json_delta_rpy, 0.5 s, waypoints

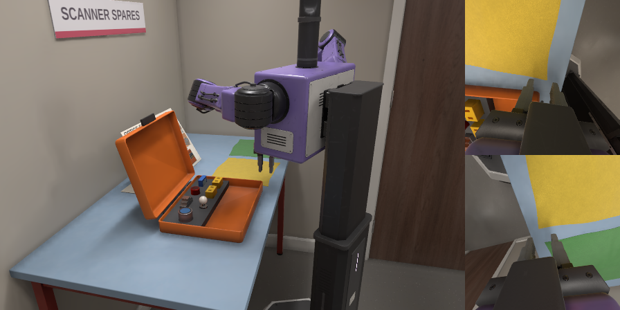R 379 -376 896, -1 0 -100, 94 35 0, 35. L 292 -145 873, 0 0 -100, -94 -35 0, 35. Base. Camera -454 955 1453, 60 -71 -36, -77 -64 -2

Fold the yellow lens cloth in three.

{"right": {"position": {"x": -0.4, "y": -1.0, "z": -22.2}, "rotation": {"roll": -0.2, "pitch": -0.2, "yaw": 0.0}}, "left": {"position": {"x": 0.0, "y": 0.0, "z": 0.3}}, "base": {"forward": -0.1, "left": 0.0, "turn_left": 0.0}}
